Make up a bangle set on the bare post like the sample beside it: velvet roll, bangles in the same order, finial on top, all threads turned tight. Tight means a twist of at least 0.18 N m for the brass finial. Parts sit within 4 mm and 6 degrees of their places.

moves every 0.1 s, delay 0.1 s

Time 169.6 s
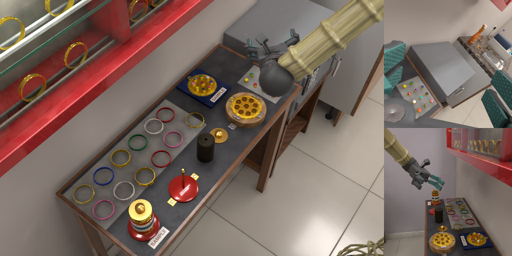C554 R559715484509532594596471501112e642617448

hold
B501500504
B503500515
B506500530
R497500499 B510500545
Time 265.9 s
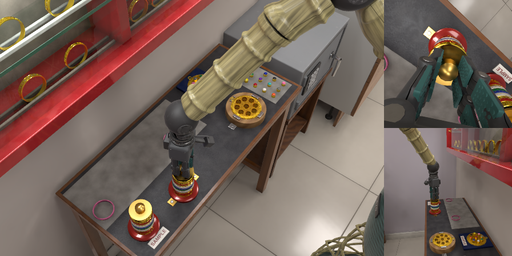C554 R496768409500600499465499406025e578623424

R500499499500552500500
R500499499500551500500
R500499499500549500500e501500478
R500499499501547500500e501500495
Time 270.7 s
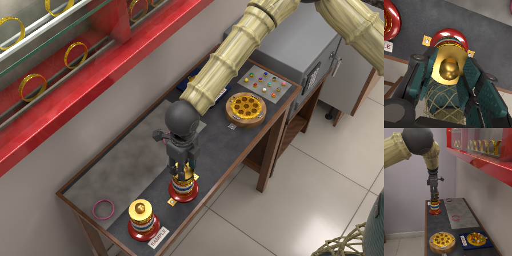C554 R495767408500600500558500581038e575664487

hold
hold
R500500499500514500500
R500500499500535500500e500489492
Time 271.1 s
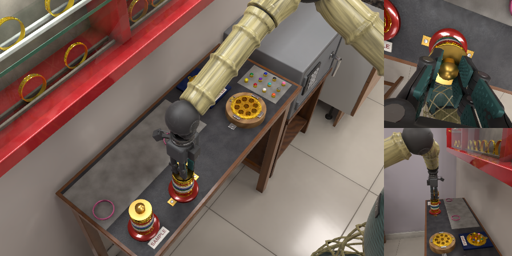C554 R496767409500600500561500579025e575664487

R500500499500548500500
R500500499500552500500e500482486
R500500499500553500500
R500500499500553500500e501480484
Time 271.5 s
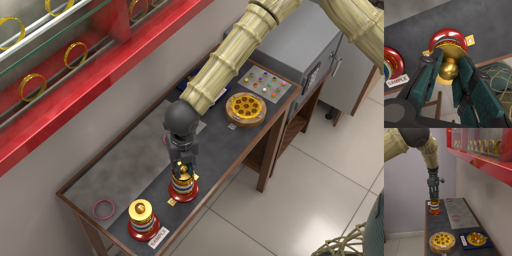C554 R495767409500600500598500519025e576658482

R501500499500553500500
R501500499500554500500e501478480
R501500499500554500500
R501500499500554500500e500478476
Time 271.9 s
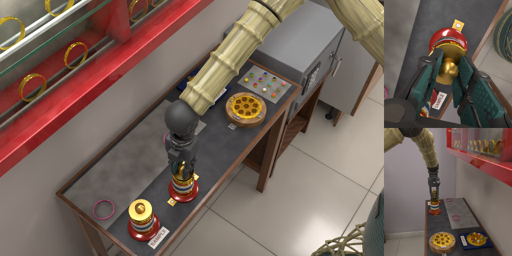C554 R495768409500600499580500441025e576649474

R501500499500553500500
R502500499500553500500e500478471
R502500499500553499500
R501500499500553499500e500479466
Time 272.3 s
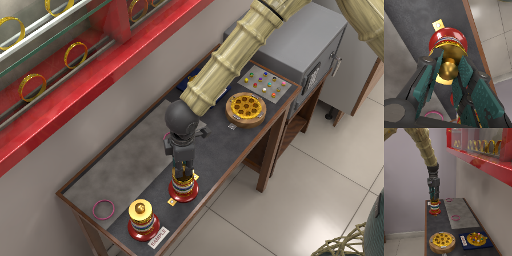C554 R495768409500600499511499401025e577639463

R501500499500554500500
R501500499500554500500e501481462
R501500499500553500500
R501500499500553500500e500484459
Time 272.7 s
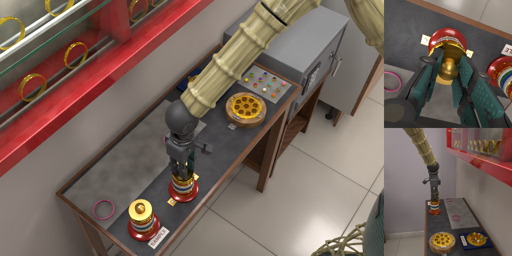C554 R495768409500600499435499424025e577630448

R501500498500554500500
R501500498500554499500e500489457
R501500499500553499500
R501499499500553500500e500493456
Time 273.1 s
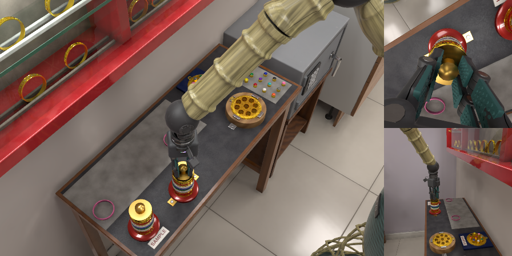C554 R496768409500600499400500497025e578624430

R501499499501553500500
R501499499501553500500e499497455
R500499499500541500500
R500499499500519500500
